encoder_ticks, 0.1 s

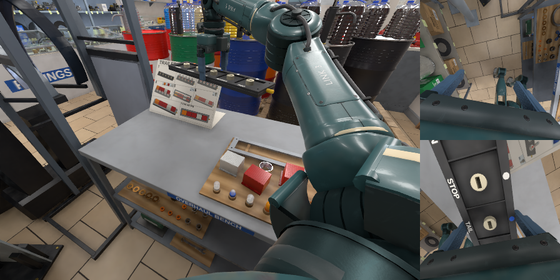R joints 120 36 -120 33 -68 104 -13, 568 -450 305, -1 -1 -100, 11 -99 1, 100. L joints 142 61 -113 92 116 -112 32, 405 363 353, -1 -2 -100, 0 -100 2, 110. Torso joints 297. Base. Head -39 38. Camera 101 -52 477, 61 -50 -61, -63 -78 1
3415,2461,682,2425,1275,3233,1896,100,3667,2740,766,3094,3373,768,2407,110,297,0,0,2048,1603,2476

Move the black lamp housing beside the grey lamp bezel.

3420,2464,682,2429,1274,3235,1899,90,3668,2742,767,3096,3373,768,2407,110,297,-36,-20,2028,1603,2476
